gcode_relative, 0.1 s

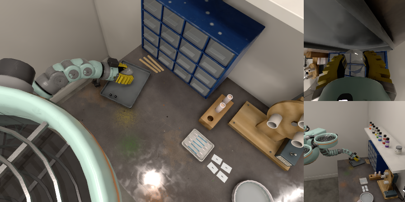R 600 -327 45, 26 -77 -59, 90 42 -14, 41. Camera 171 -402 699, 42 -4 -91, -1 -100 4

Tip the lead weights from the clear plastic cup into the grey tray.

G91 G1 X0.0 Y0.0 Z8.0 A-1.2 B3.3 C2.5 S35.5
